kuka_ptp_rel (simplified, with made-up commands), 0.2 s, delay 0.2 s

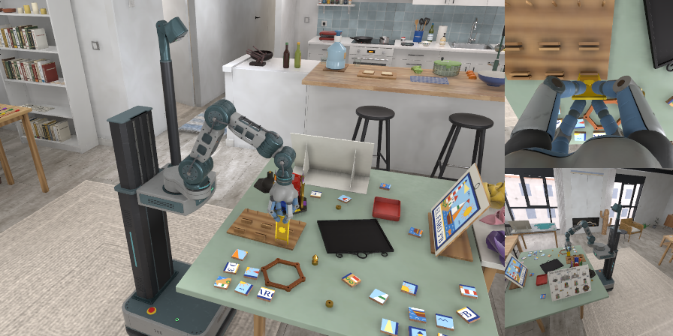R joints 29 -32 19 107 0 54 49, 576 -61 935, 0 0 -100, 70 -72 0, 21, tips 0 -20 157, 20 0 157, 0 20 157, -20 0 157. Torso joints 588. Base. Camera 950 -1283 1801, -34 82 -45, 92 38 0

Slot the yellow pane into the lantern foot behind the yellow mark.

GRIP(4.7)
SET_thumb({thumb_x 0.0, thumb_y 3.8, thumb_z 0.0})
SET_index({index_x -3.6, index_y 0.0, index_z 0.0})
SET_middle({middle_x 0.0, middle_y -3.6, middle_z 0.0})
SET_ring({ring_x 3.6, ring_y 0.0, ring_z 0.0})
